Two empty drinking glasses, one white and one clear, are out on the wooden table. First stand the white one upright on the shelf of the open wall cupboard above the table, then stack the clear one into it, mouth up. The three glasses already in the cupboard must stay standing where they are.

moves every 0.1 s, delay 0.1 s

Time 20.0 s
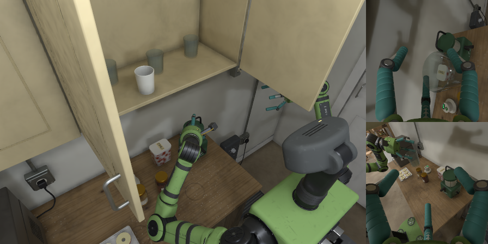C544 R590666461403521492486469594102e662708423 L509676433509538592585546473079e480708342

L487424491501493500500
L487424491502492500500e494444526
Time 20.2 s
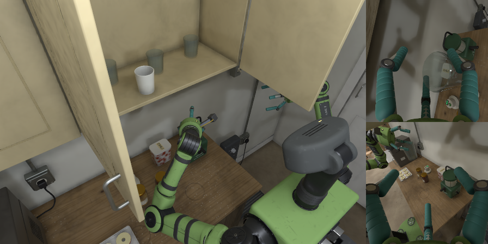C544 R590666461403521492486469594102e662708423 L507664432505537593586546477079e478699346

L486424491502492500500e497442524
L485424491502491500500e499441520
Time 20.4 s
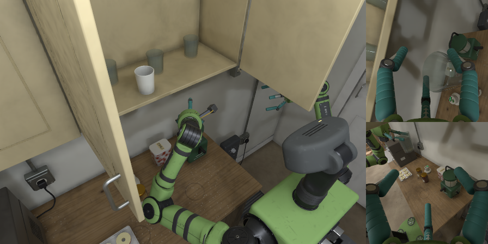C544 R590666461403521492486469594102e662708423 L505656431502537593586546480079e478695348

L484424491502490501500e501440517
L483424492503490501500
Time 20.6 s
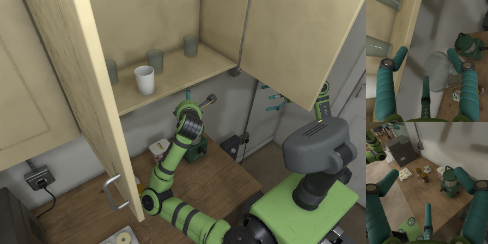C544 R590666461403521492486469594102e662708423 L502641429497536593587547485079e477681353

L481425493503489501500
L480425495503489500500
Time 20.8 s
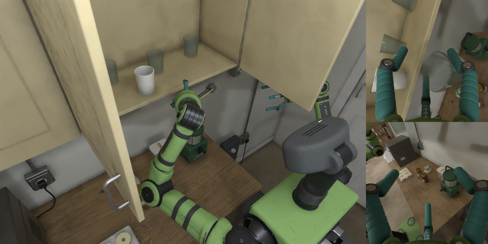C544 R590666461403521492486469594102e662708423 L500630428491535593588547491079e478672355

L477426497504488500500
L474427499504488501500
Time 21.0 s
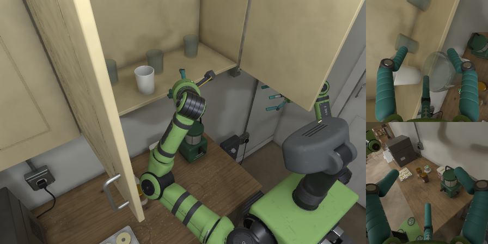C544 R590666461403521492486469594102e662708423 L496618428486533593588547497079e479662356

L468430503505487501500
L462433508505487502500
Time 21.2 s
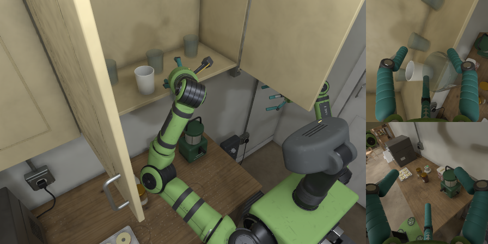C544 R590666461403521492486469594102e662708423 L492607428480531593588548503079e481653355

L454442515506486502500e518457498
L448452521507486502500
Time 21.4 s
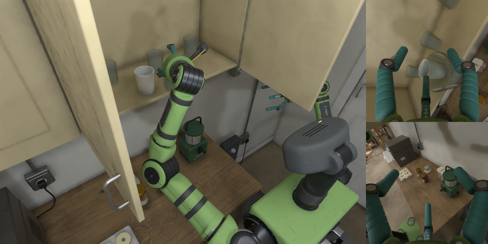C544 R590666460403521492486469594102e662708423 L485597430473529592587548510079e484645354

L445468526507487502500
L446483527506488503500
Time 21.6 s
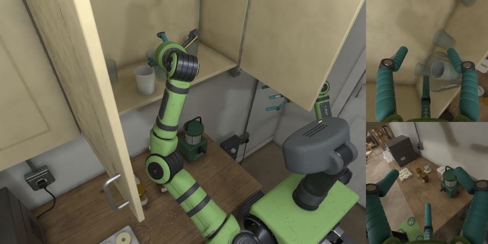C544 R590666460403521492486469594102e662708423 L477591433466526591586548518079e487640354

L455495524505490503500
L466503519
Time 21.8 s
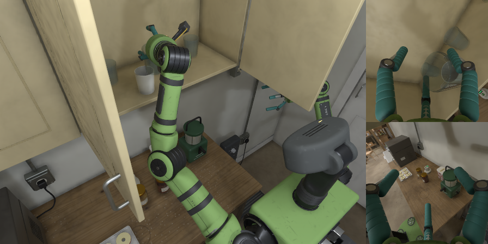C544 R590666461403521492486469594102e662708423 L470590438461523589584549524079e488638355

L479505512503496501500
L489504506501498501500
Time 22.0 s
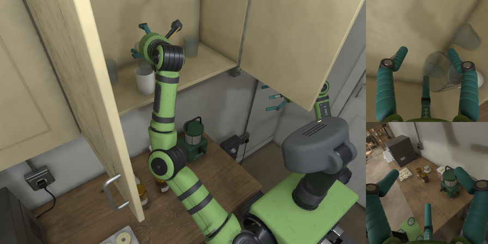C544 R590666461403521492486469594102e662708423 L465590440458521588583549527079e488639355

hold
hold
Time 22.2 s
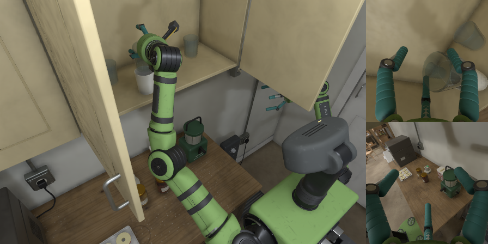C544 R590666461403521492486469594102e662708423 L464591441457521588582549528079e488639355

hold
hold
hold
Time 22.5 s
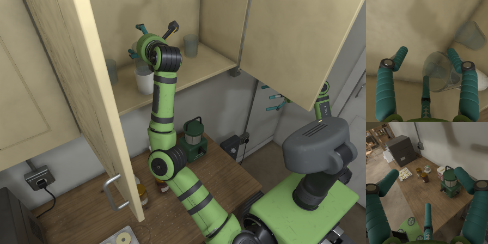C544 R590666461403521492486469594102e662708423 L464591441457521588582549528079e488639355

L499501499
L498503498
L498505498
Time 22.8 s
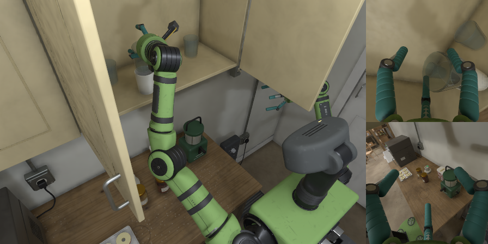C544 R590666461403521492486469594102e662708423 L464591441457521588582549528079e488640355

L499507499
L499508500499500499500
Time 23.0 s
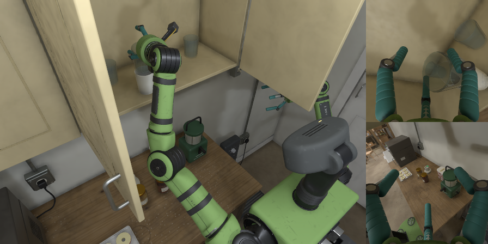C544 R590666461403521492486469594102e662708423 L464592440457521588582549528079e487640355

L500508500
L500507501498500499500
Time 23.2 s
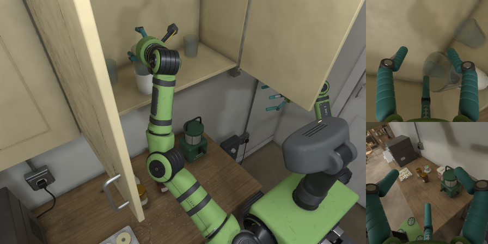C544 R590666461403521492486469594102e662708423 L463593440457522588583549528079e486641355

L500507501497500499500
L499506503496500498500
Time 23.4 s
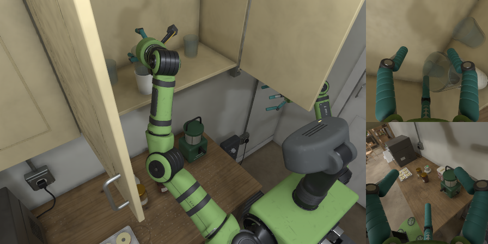C544 R590666461403521492486469594102e662708423 L463594440457523588583549528079e486642355

L499505504495500497500
L498505505494500497500
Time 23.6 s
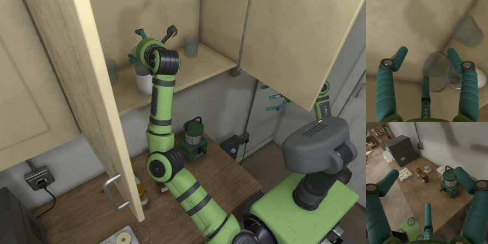C544 R590666461403521492486469594102e662708423 L463595441458526587584548526079e487641355

L497505505493500497500
L497505505493500497500
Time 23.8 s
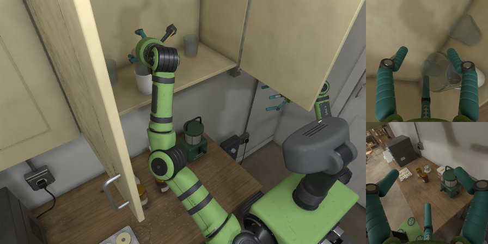C544 R590666461403521492486469594102e662708423 L463596442458529586584548525079e489639356

L498505505493500497500
L498506504
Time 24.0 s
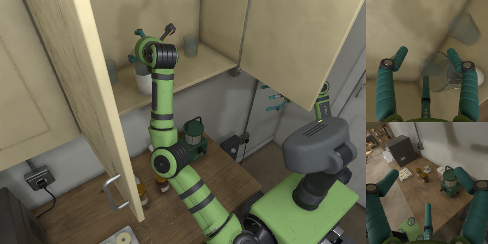C544 R590666461403521492486469594102e662708423 L462597443459533585585547523079e491636356

L498506503496500498500
L499507502497500499500
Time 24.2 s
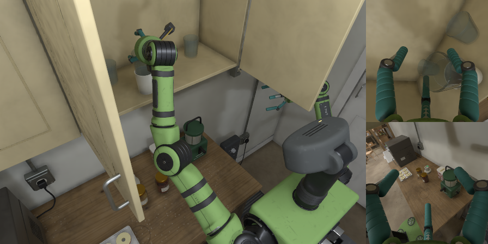C544 R590666461403521492486469594102e662708423 L462598443459535584586547522079e492635356

L499506501
L499506500
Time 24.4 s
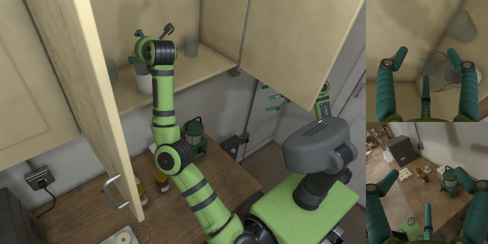C544 R590666461403521492486469594102e662708423 L462599444460537584586546521079e493635356

L499506500
L499506500
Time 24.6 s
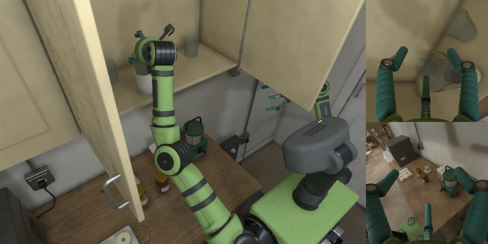C544 R590666461403521492486469594102e662708423 L462600444460537584586547521079e492635356

L500500500
hold
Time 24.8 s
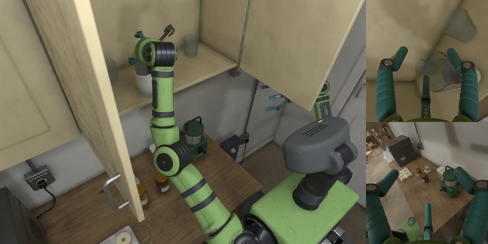C544 R590666460403521492486469594102e662708423 L462600443460537584586547521079e492636356

hold
hold
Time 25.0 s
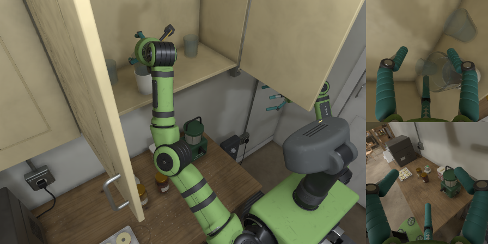C544 R590666460403521492486469594102e662708423 L462600444460537584586547521079e492636356

hold
hold
L499500500500500500523
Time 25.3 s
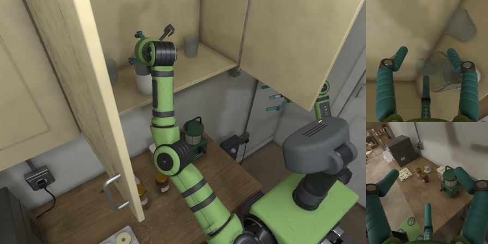C544 R590666460403521492486469594102e662708423 L462600444460537583586547521079e492636356

hold
hold
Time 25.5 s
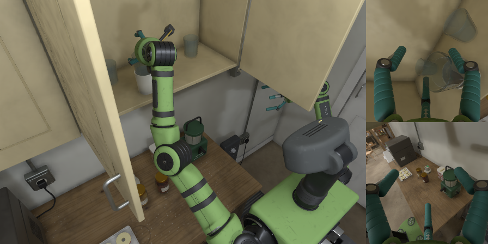C544 R590666461403521492486469594102e662708423 L462600444460537584586547521100e492636356

hold
L500500499
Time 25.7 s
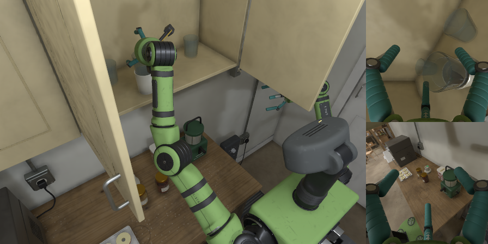C544 R590666461403521492486469594102e662708423 L462600444460537584586547521102e492636356

L504498493
L509496486499500500500
L516489475498501499500
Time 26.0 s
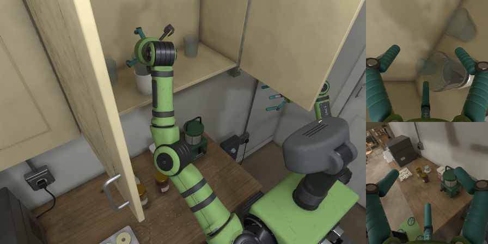C544 R590666461403521492486469594102e662708423 L463599443460538583586547521102e491636356

L522483465497502499500
L527476455497502498500
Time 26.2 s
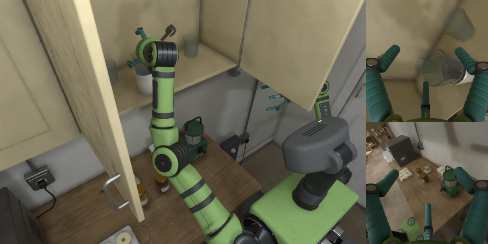C544 R590666461403521492486469594102e662708423 L465598439460538583586546520102e490635354

L530472448497503498500
L532471445497503498500e498477477
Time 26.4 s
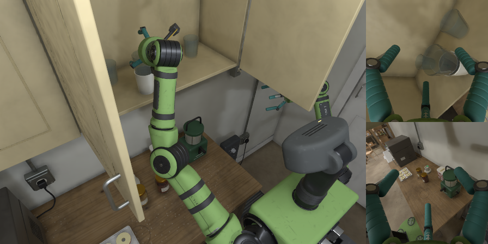C544 R590666461403521492486469594102e662708423 L469594432461540583587546518102e490633352

L532471444497504499500
L531475447497503499500e500475473
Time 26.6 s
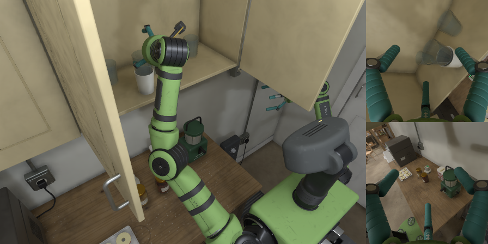C544 R590666461403521492486469594102e662708423 L474590424463541583588545516102e489629348

L528478451497503499500e500476471
L523484460e499479472
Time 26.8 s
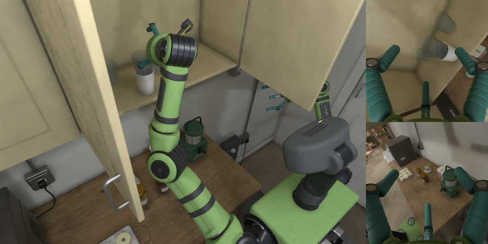C544 R590666460403521492486469594102e662708423 L478587418464542583588545514102e489628346

L517488470e500483476
L511493481e500489483
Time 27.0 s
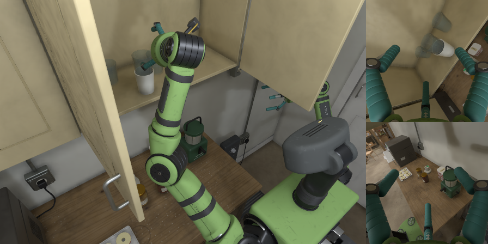C544 R590666460403521492486469594102e662708423 L482583409466543583588545513102e489623340

Le500494491
hold
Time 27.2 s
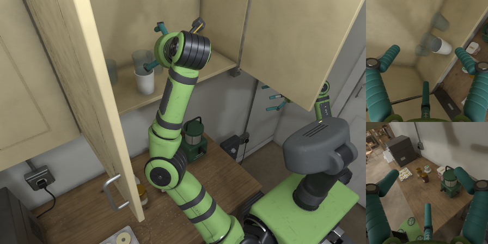C544 R590666460403521492486469594102e662708423 L484582406466544583588545512102e489622338

L500500500
hold
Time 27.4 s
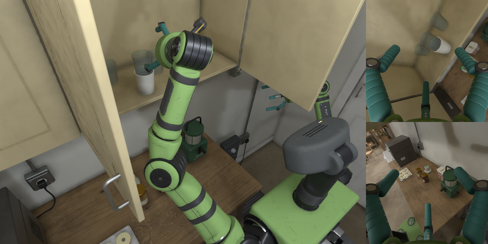C544 R590666460403521492486469594102e662708423 L484582406466544583588545512102e489622337

hold
hold
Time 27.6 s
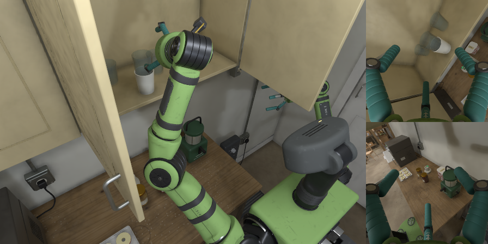C544 R590666461403521492486469594102e662708423 L484582406466544583588545512102e489622337

hold
hold
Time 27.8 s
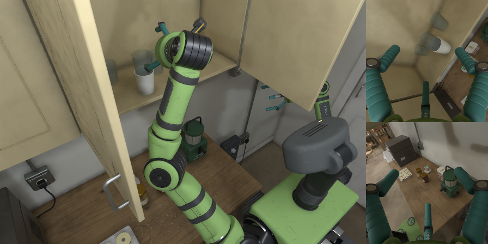C544 R590666460403521492486469594102e662708423 L484582406466544583588545512102e489622337

hold
hold
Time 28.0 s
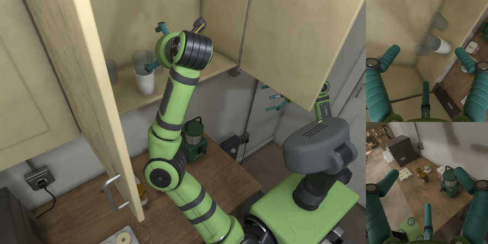C544 R590666460403521492486469594102e662708423 L484582406466544583588545512102e489622337

hold
hold
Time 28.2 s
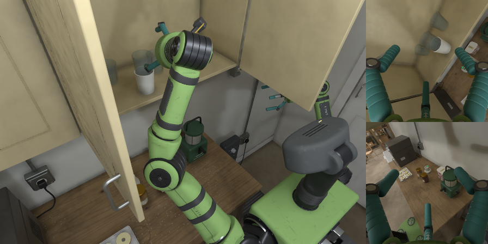C544 R590666461403521492486469594102e662708423 L484582406466544583588545512102e489622337

done
